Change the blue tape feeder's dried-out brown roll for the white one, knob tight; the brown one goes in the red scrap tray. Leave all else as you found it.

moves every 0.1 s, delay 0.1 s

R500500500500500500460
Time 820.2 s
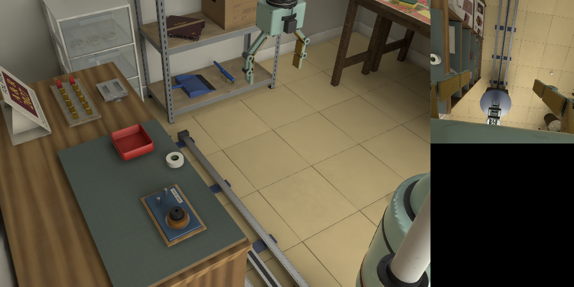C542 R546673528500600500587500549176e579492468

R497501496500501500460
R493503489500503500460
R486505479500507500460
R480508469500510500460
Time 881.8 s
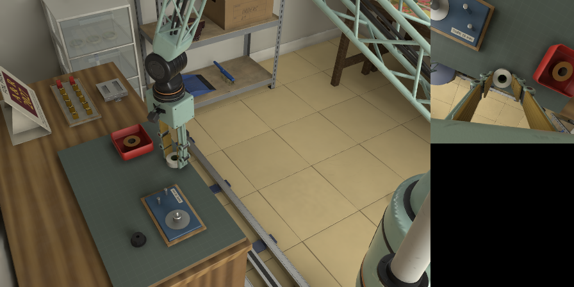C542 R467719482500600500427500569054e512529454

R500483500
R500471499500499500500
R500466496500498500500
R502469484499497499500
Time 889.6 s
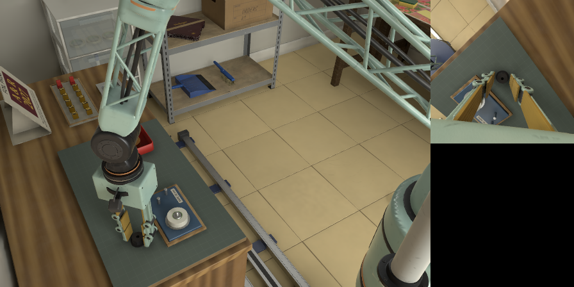C542 R447718407500600500405500530048e496526401

hold
R500500500500500500463
hold
hold
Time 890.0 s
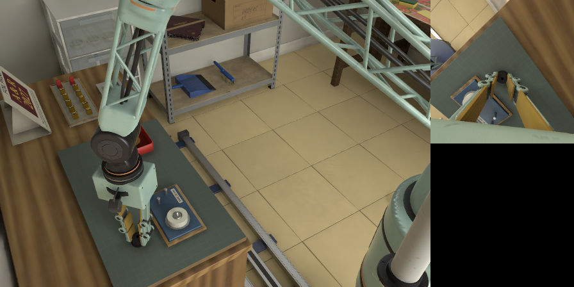C542 R448718407500600500405500530029e496526401

hold
R500492500
R500482500
R502470501
R504465502
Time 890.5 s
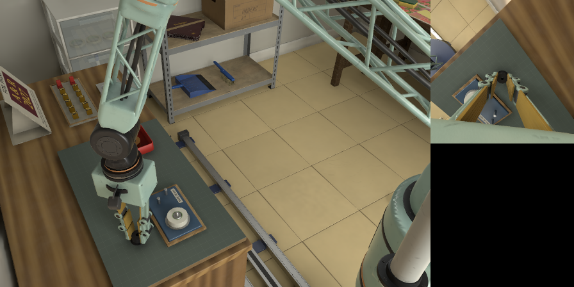C542 R447714407499600500405499530029e498523400

R514469508
R525479516
R536490522
R541496525
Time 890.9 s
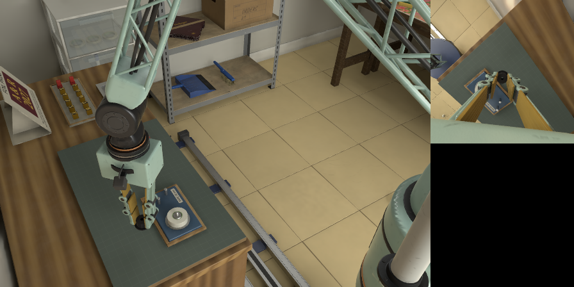C542 R454702410499600500405499530029e508512402

R537500522
R529502518
R519505511
R512507507
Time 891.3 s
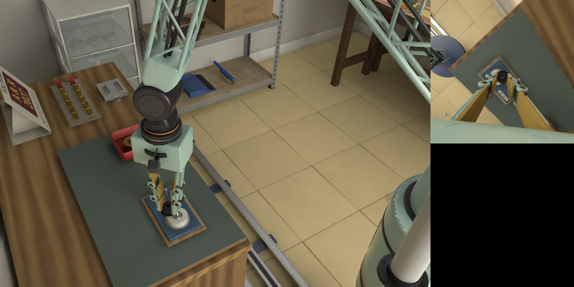C542 R469701419498600499405498530029e515507410

R505507503
R502506501
R501504500
R500502500
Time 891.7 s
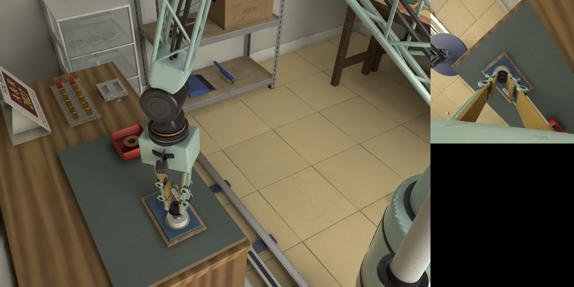C542 R473704421500600500405500530029e514509411

hold
R500501500
hold
hold
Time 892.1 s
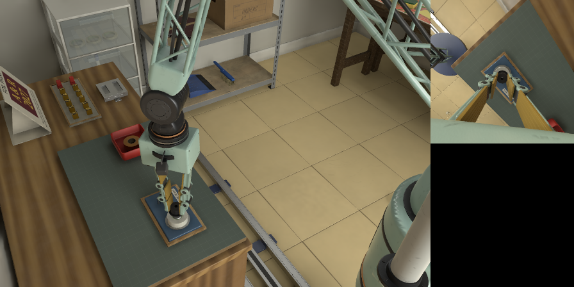C542 R473704421500600500405500530029e513509411

hold
R500503501
R500506501
R500507500
R500506500
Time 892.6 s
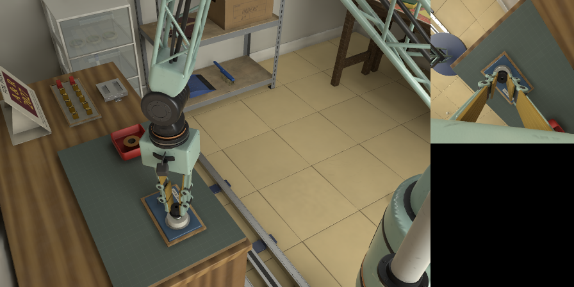C542 R473706421500600500405500530029e512510412

R500505500
R500505500
hold
hold
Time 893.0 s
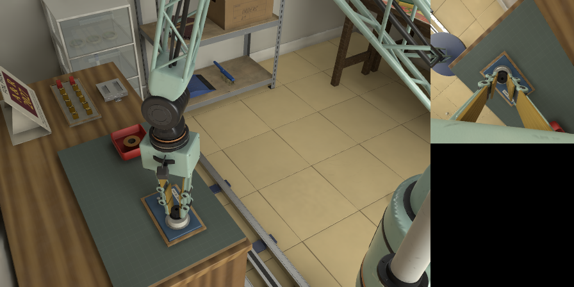C542 R473708421500600500405500530029e510512412

R500501500500517500500
R500501500500534500500
R500501500500540500500
R500501500500541500500
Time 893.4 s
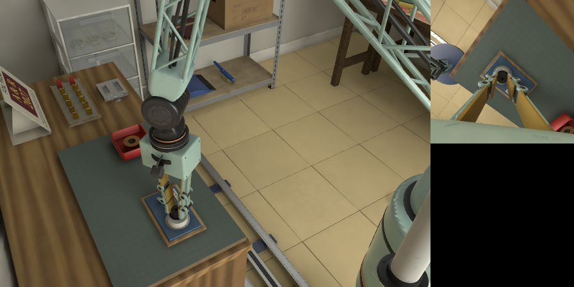C542 R473708421500600500415500553029e510512412

R500501500500541500500
R500501500500540500500
R500501500500540500500
R500501500500541500500
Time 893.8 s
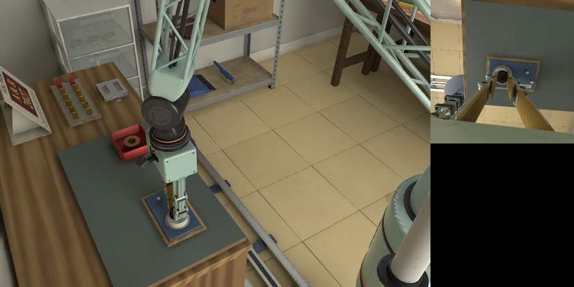C542 R473708421500600500462500592029e510512412

R500501500500541500500
R500501500500540500500
R499501500500540500500
R499501500500541500500
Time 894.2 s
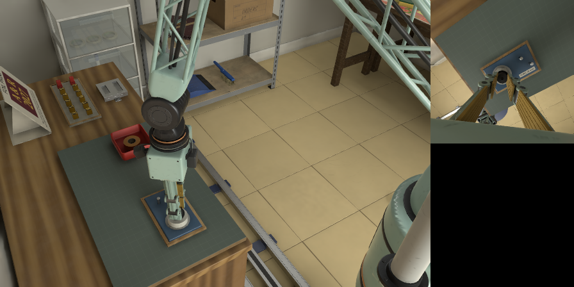C542 R473708421500600500522500598029e510512412

R499501500500541500500
R500501500500540500500
R500501500500540501500
R500501500500540500500
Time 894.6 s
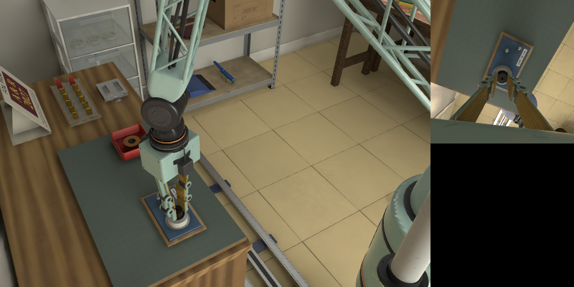C542 R473708421500600500575500566029e510512412

R499501500500540500500
R500501500500541501500
R500501501500540500500
R500501501500540500500
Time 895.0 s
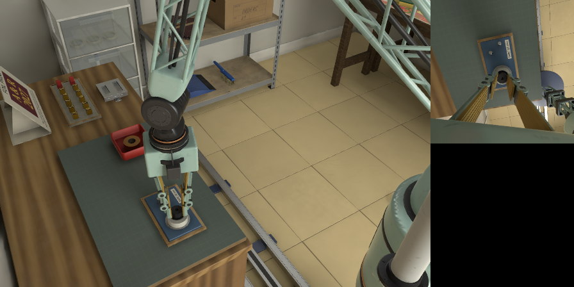C542 R473708421500600500599500510029e510512412

R500501501499541501500
R500501500501540500500
R500501501500540500500
R500501500500541500500
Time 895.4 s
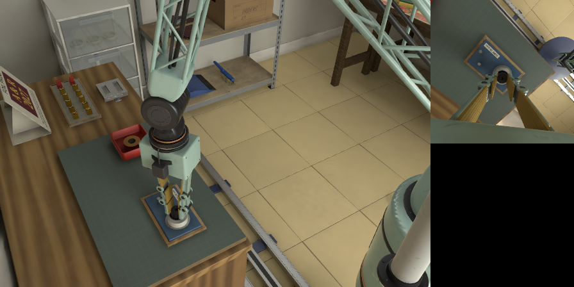C542 R473708421500600500587500451029e510512412

R500501501500541500500
R500501500501540500500
R500501501500540500500
R500501500500531500500
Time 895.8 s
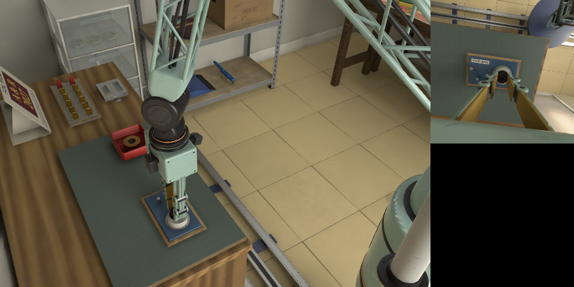C542 R473708421500600500543500410029e510512412

R500500501500515500500
hold
hold
R500501500500500500510
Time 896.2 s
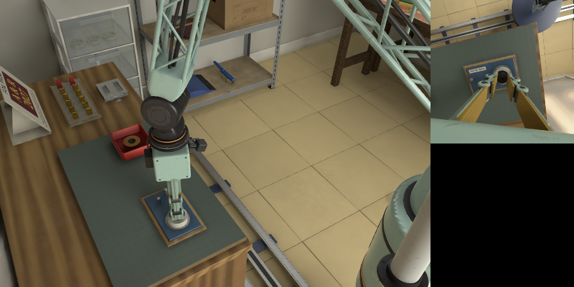C542 R473708421500600500516500401029e510512412

R500501500500500500500
hold
hold
hold
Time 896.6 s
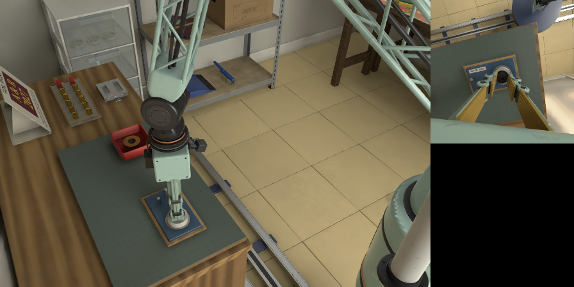C542 R473709421500600500516500401039e510512412

R500499500
R500499500500497500500
R500500500500483500500
R500500500500468500500
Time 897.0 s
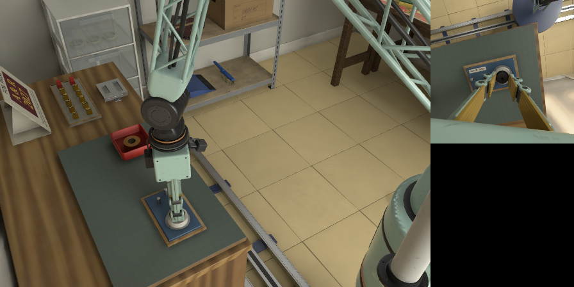C542 R473708421500600500517500402039e510512412

R500500500500462500500
R500500500500461500500
R500500500500460500500
R500500500500460500500
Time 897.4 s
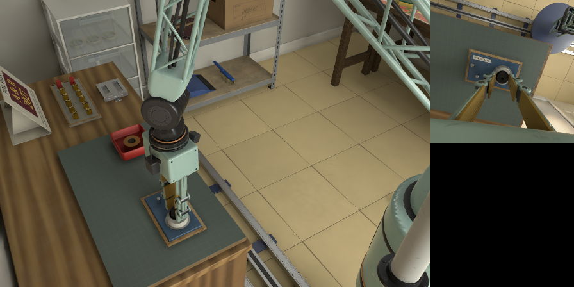C542 R473708421500600500565500424039e510512412

R500500500500461500500
R500500500500461500500
R500500500500461500500
R500500500500461500500
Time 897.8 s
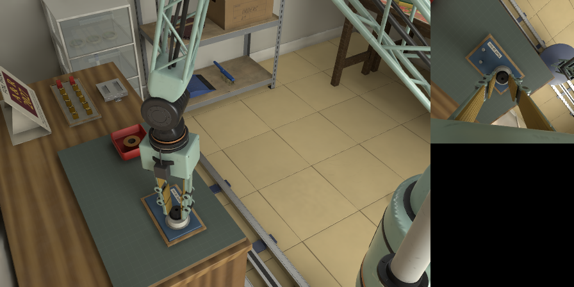C542 R473708421500600500597500475039e510512412

R500500500500461500500
R500500500500461500500
R500500500500461500500
R500500500500461500500
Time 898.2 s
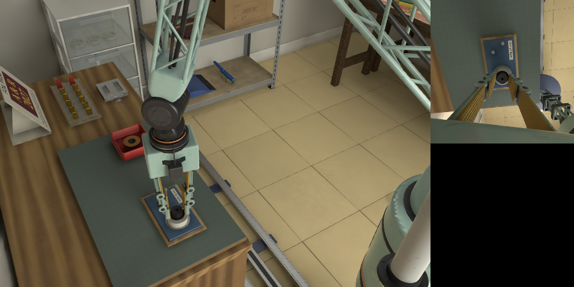C542 R473708421500600500594500534039e510512412

R500500500500461500500
R500500500500460500500
R500500500500461500500
R500500500500461500500
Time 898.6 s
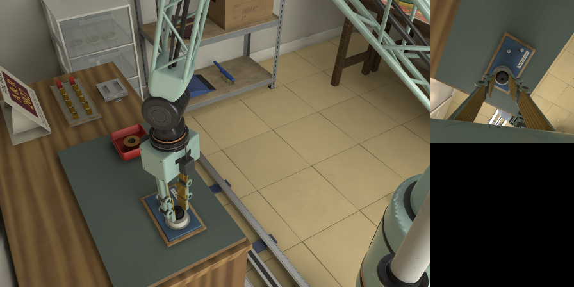C542 R473708421500600500558500582039e510512412

R500500500500461500500
R500500500500461500500
R500500500500461500500
R500500500500461500500
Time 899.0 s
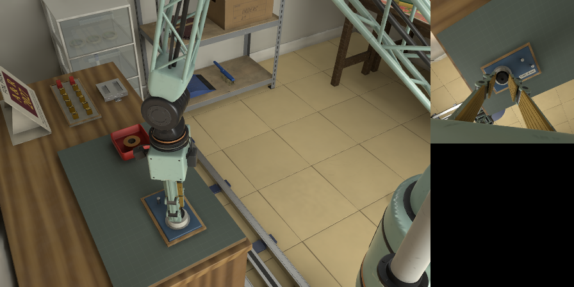C542 R473708421500600500501500600039e510512412

R500500500500460500500
R500500500500461500500
R500500500500461500500
R500500500500461500500
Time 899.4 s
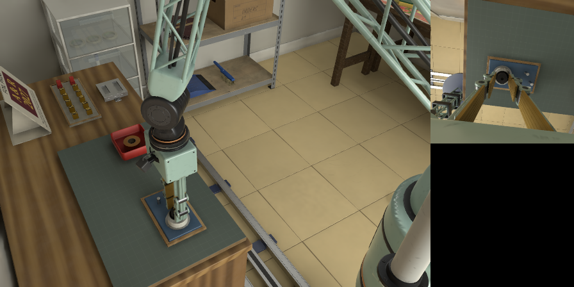C542 R473708421500600500444500583039e510512412

R500500500500461500500
R500500500500461500500
R500500500500461500500
R500500500500461500500
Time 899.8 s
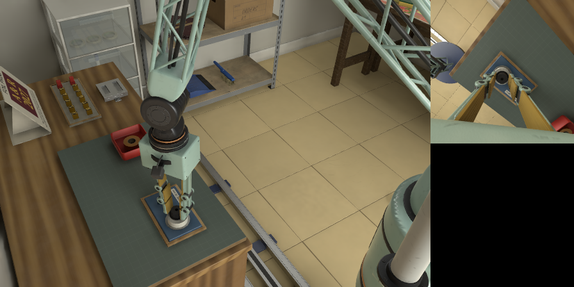C542 R473708421500600500407500537039e510512412

R500500500500461501500
R500500500500461501500
R501499501500461500500
R500500500500460500500
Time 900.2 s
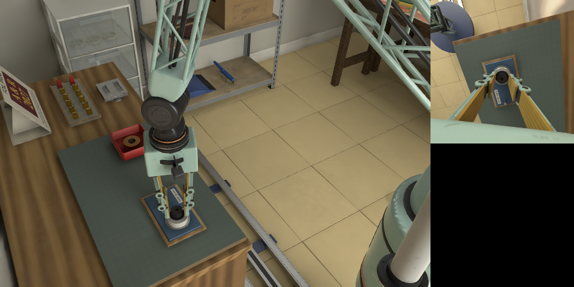C542 R473708421500600500403500478039e510512412

R500500500500460500500
R500500500500461500500
R500500500500472500500
R500500500500488500500
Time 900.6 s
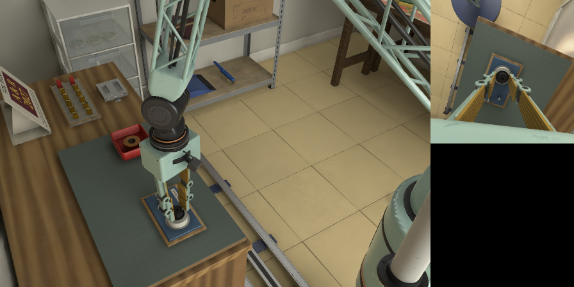C542 R473708421500600500433500426039e510512412

hold
R500500500500500500500
hold
R500500500500500500461
hold
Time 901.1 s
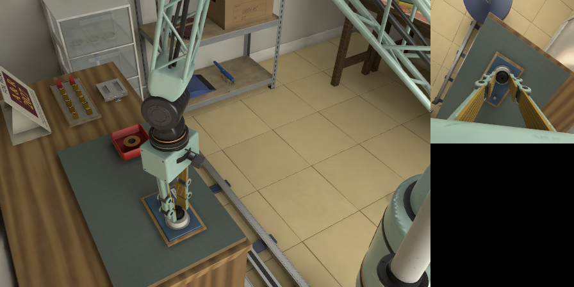C542 R473708421500600500442500419039e510512412

hold
hold
hold
R500500500500511500500
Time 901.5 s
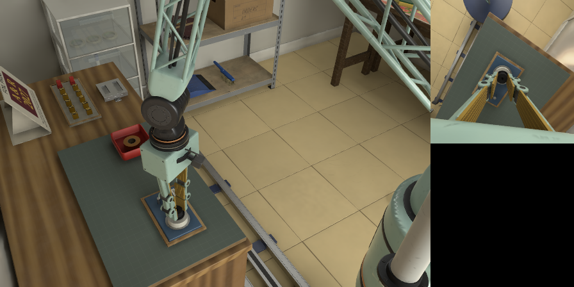C542 R473708421500600500442500419029e510512412

R500500500500527500500
R500500500500537500500
R500501500500539500500
R500501500500539500500
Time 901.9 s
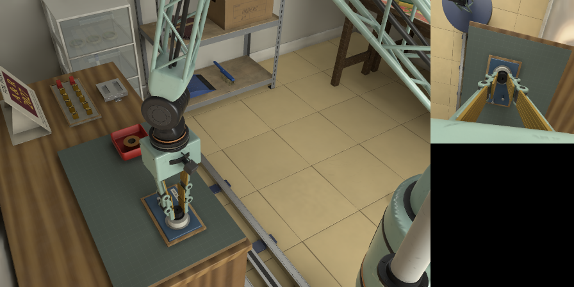C542 R473708421500600500414500450029e510512412

R500501500500540500500
R500501500500539500500
R500501500500539500500
R500501500500539500500
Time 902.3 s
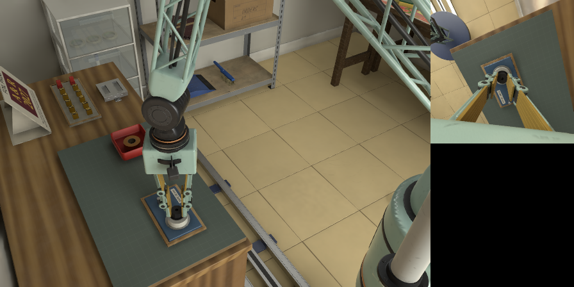C542 R473708421500600500400500507029e510512412

R500501500500539500500
R500501500500540500500
R500501500500540500500
R500501500500539500500
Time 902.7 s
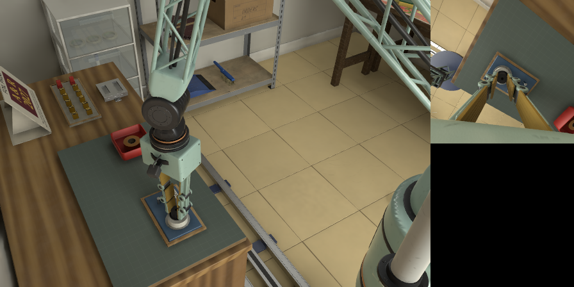C542 R473708421500600500422500563029e510512412

R500501500500539500500
R500501500500539500500
R500501500500540500500
R500501500500539500500
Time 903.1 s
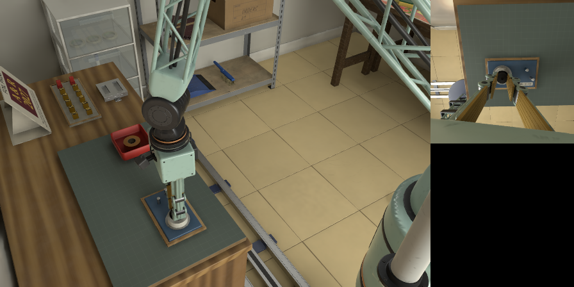C542 R473708421500600500472500596029e510512412

R500501500499539500500
R500501500500540500500
R500501500500539500500
R500501500499539500500
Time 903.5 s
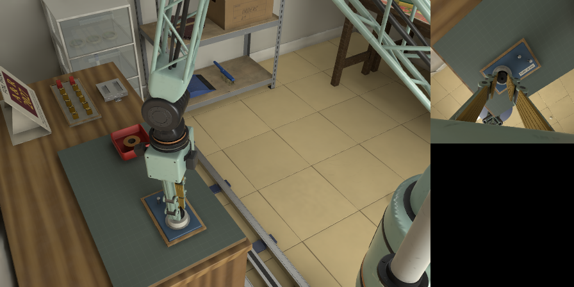C542 R473708421500600500532500595029e510512412

R500501500500539500500
R500501500500539500500
R500501500500540500500
R500501500500539500500
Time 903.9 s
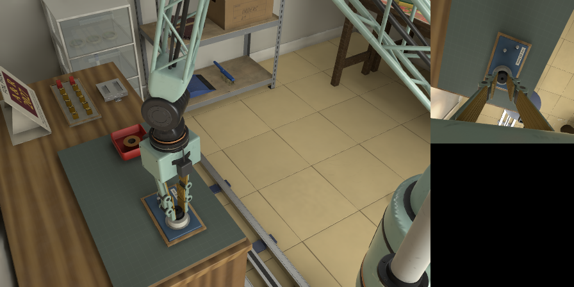C542 R473708421500600500580500560029e510512412

R500501500500539500500
R500501500500539500500
R500501500500539500500
R500501500500539500500
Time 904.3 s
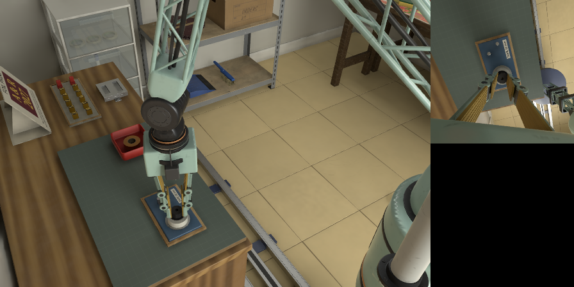C542 R473708421500600500600500505029e510512412

R500501500500540500500
R500501500500539500500
R500501500500539500500
R500501500500539500500
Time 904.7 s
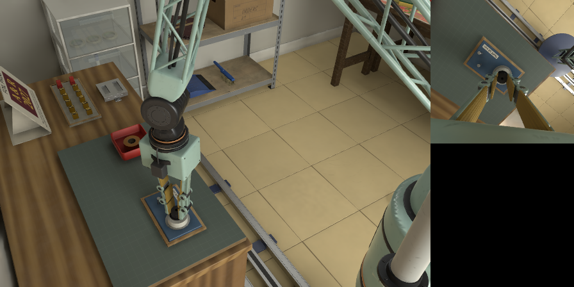C542 R473708421500600500585500447029e510512412

R500501500499539500500
R500501500501539500500
R500501500501539500500
R500501500500534500500
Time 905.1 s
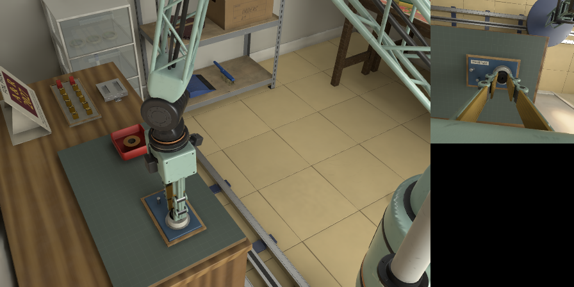C542 R473708421500600500540500408029e510512412

R500501500500519500500
hold
hold
R500501500500500500510
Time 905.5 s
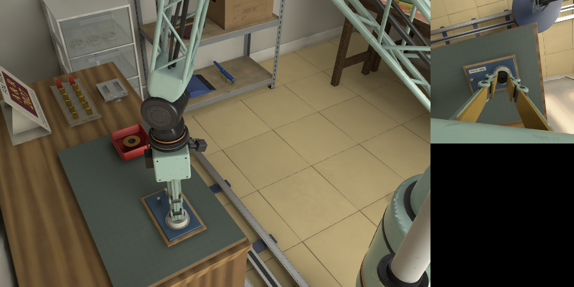C542 R473708421500600500516500401029e510512412

hold
hold
hold
R500500500500499500500
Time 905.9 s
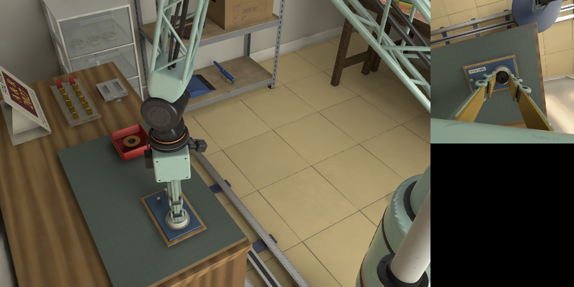C542 R473709421500600500515500401039e510513412

R500499500500488500500
R500499500500472500500
R500500500500462500500
R500500500500460500500
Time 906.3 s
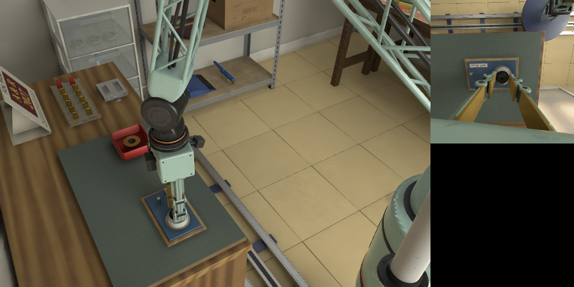C542 R473709421500600500542500409039e510512412

R500500500500461500500
R500500500500461500500
R500500500500460500500
R500500500500461500500
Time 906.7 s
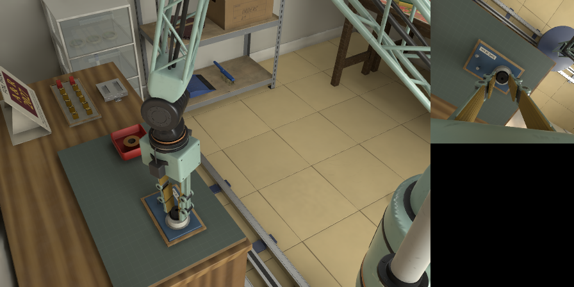C542 R473709421500600500586500450039e510512412

R500500500500461500500
R500500500500461500500
R500500500500461500500
R500500500500461500500
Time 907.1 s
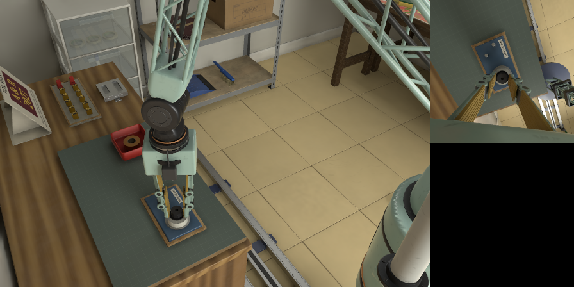C542 R473709421500600500600500508039e510512412

R500500500500460500500
R500500500500461500500
R500500500500461500500
R500500500500461500500
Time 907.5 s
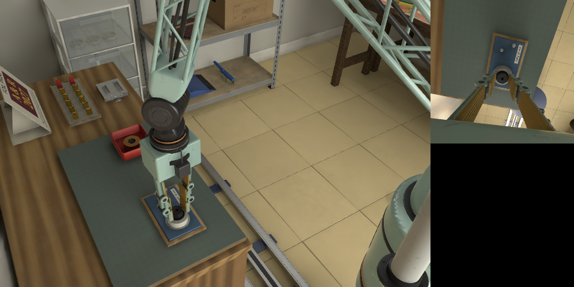C542 R473709421500600500578500563039e510512412

R500500500500461500500
R500500500500461500500
R500500500500461500500
R500500500500461500500
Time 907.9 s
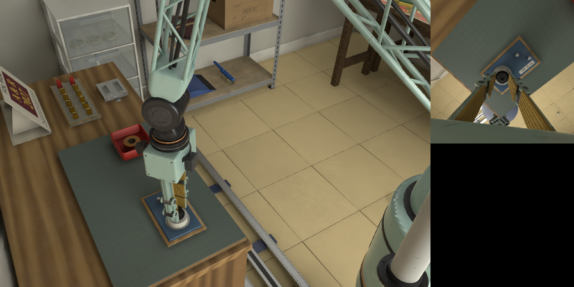C542 R473709421500600500528500596039e510512412

R500500500500461500500
R500500500500461500500
R500500500500460500500
R500500500500460500500
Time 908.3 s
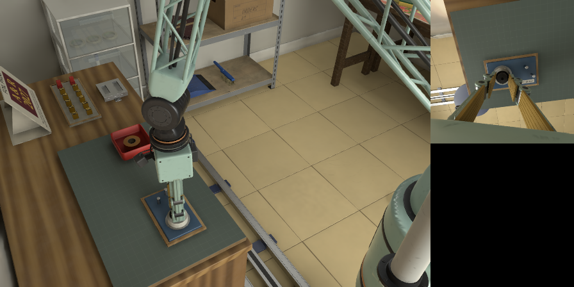C542 R473709421500600500469500595039e510512412

R500500500500461500500
R500500501500461500500
R500500500500461500500
R500500500500461500500
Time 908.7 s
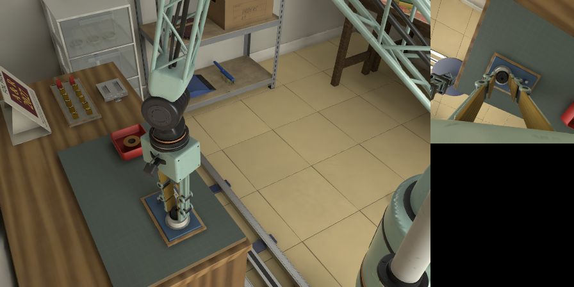C542 R473709421500600500420500560039e510512412

R500500500500461500500
R500500500500461500500
R500500500500461500500
R500500500500461500500
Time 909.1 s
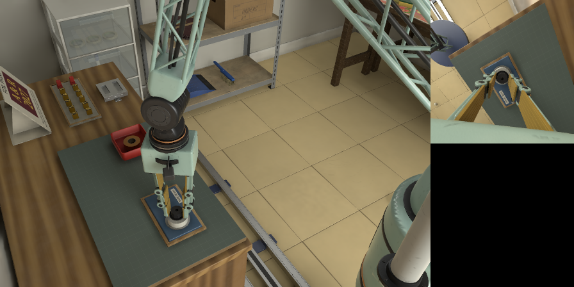C542 R473709421500600500400500504039e510512412

R500500500500461500500
R500500500500461500500
R500500500500461501500
R500500500500461501500
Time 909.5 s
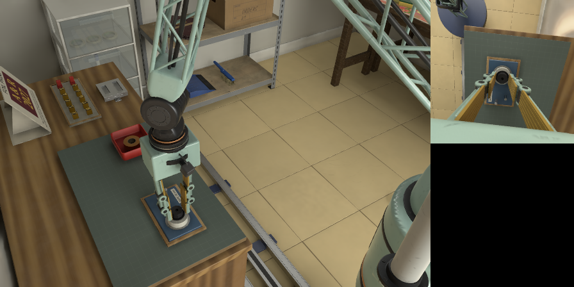C542 R473709421500600500415500447039e510512412

R500500500500467500500
R500500500500482500500
hold
hold
